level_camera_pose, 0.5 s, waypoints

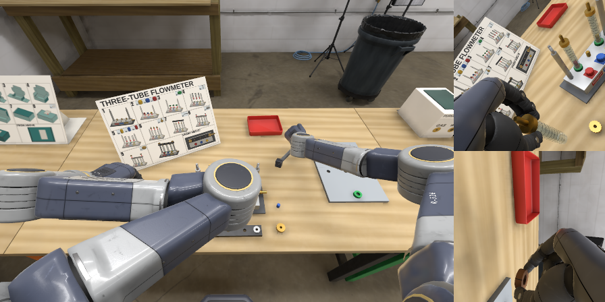R 308 622 591, 64 71 30, -42 0 91, 14, tips 15 25 124, 15 62 125, 7 45 63, -11 43 56, -22 42 51. L -237 464 256, 1 100 3, -34 4 -94, 13, tips 15 -31 124, 23 -59 125, 7 -59 125, -10 -43 56, -22 -42 51. Base. Head 0 49. Camera 699, 0 75 66, 100 0 0
R577656398564571530458500591014t500500500i500500500m500500500r500500500l500500500 L441616314501600503466504406013t500500500i500500500m500500500r500500500l500500500 B500500500 E500500

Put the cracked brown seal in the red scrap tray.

R577655397564571530458500591000t501506499i501494499m500499502r500500501l500500501 L441616314501600503466504406000t501480493i498512495m499511495 B528498521
